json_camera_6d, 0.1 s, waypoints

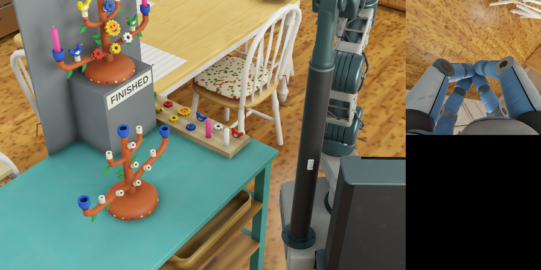R 450 -289 1793, 11 36 93, 63 -74 21, 0, tips 0 -9 157, 15 0 159, 0 9 158, -15 0 158. Base. Camera 2072, -1 -79 -62
{"arm": {"position": [0.450, -0.289, 1.793], "rotation": [-0.766, -0.563, 0.308, 0.633, -0.744, 0.214], "gripper": 0.000, "thumb": [0.000, -0.009, 0.157], "index": [0.015, 0.000, 0.159], "middle": [0.000, 0.009, 0.158], "ring": [-0.015, 0.000, 0.158]}, "base": [0.000, 0.000, 0.000]}

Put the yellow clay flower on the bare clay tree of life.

{"arm": {"position": [0.451, -0.289, 1.793], "rotation": [-0.761, -0.567, 0.314, 0.638, -0.741, 0.209], "gripper": 0.000, "thumb": [0.000, -0.012, 0.157], "index": [0.016, 0.000, 0.158], "middle": [0.000, 0.006, 0.157], "ring": [-0.017, 0.000, 0.158]}, "base": [0.024, 0.003, 0.259]}
